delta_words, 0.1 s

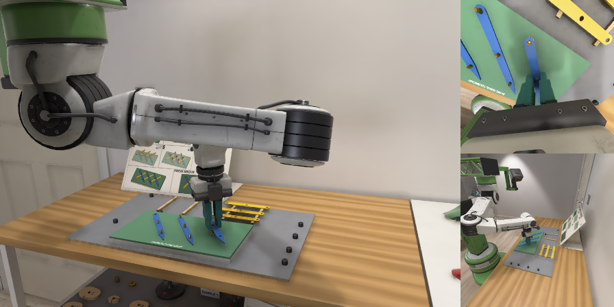R -59 405 861, 0 100 0, 95 0 32, 15. Base. Camera 461, -1 25 97, 100 4 0

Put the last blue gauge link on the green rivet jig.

R down 2 away 1 tipaway 0 close 15 B500500500
